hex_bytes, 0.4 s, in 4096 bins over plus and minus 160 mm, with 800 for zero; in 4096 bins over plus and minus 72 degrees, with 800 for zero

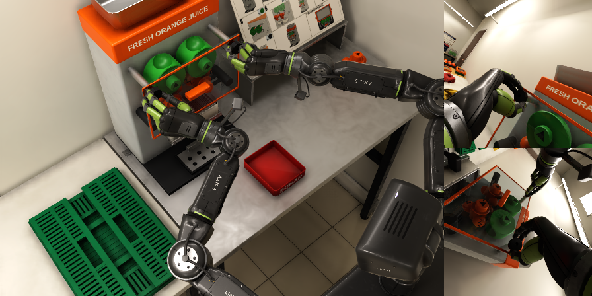R 20 899 996, -63 -1 78, -78 -8 -62, 26, tips 16 26 124, 24 67 125, 6 67 125, -10 43 56, -22 42 51. L -180 901 836, -62 0 78, 68 50 54, 26, tips 15 -26 124, 24 -67 125, 5 -67 125, -10 -43 56, -22 -42 51. Base. Camera 1305, -2 80 60, 100 2 0

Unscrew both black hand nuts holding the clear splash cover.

7FE8097FD7FE7FA384E3E8008008008008008008008008008008008008008008008087FA806809801384E13800800800800800800800800800800800800800800800800800800
